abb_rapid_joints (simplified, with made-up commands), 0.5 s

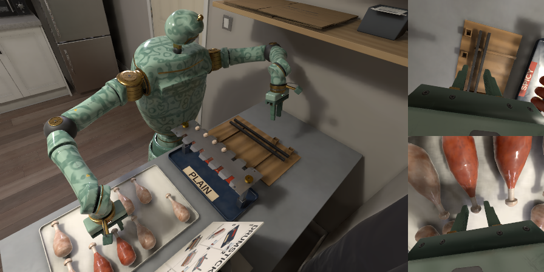R joints 88 77 -84 81 -122 98 -25, 476 -550 27, 0 0 -100, -2 -100 0, 36. L joints 120 49 -95 107 -122 105 23, 544 231 196, 26 -1 -97, -2 -100 0, 36. Torso joints 242. Base. Camera 865 -545 754, -52 52 -68, 66 75 6
T_ROB_R: MoveAbsJ [87.9,77.4,-84.2,81.1,-121.6,98.0,-25.0], v10, fine, tool0;
T_ROB_R: g_MoveTo 35.6;
T_ROB_L: MoveAbsJ [119.5,49.2,-94.6,106.5,-122.1,104.6,23.3], v10, fine, tool0;
T_ROB_L: g_MoveTo 36.1;
Set_torso [242.1];
Set_base [0.0,0.0,0.0];

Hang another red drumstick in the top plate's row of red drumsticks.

T_ROB_R: MoveAbsJ [88.0,77.3,-84.2,81.2,-121.9,98.0,-24.9], v10, fine, tool0;
T_ROB_R: g_MoveTo 0.0;
Set_base [-0.1,0.1,0.0];
